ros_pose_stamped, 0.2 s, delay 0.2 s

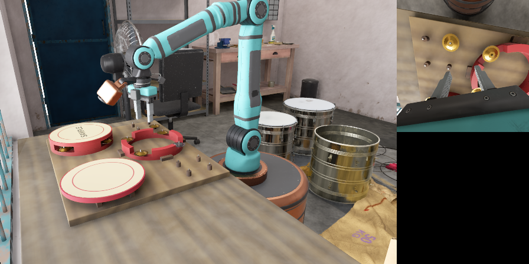R 581 34 87, 0 0 -100, -38 92 1, 55. Camera 931 1053 424, -47 -81 -35, -87 50 0
pose: {position: {x: 0.5809, y: 0.0342, z: 0.0871}, orientation: {x: 0.196, y: -0.981, z: -0.002, w: 0.001}}
gripper: {position: 0.0545}

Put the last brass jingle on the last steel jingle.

pose: {position: {x: 0.5273, y: -0.0060, z: 0.0654}, orientation: {x: 0.196, y: -0.981, z: -0.001, w: 0.002}}
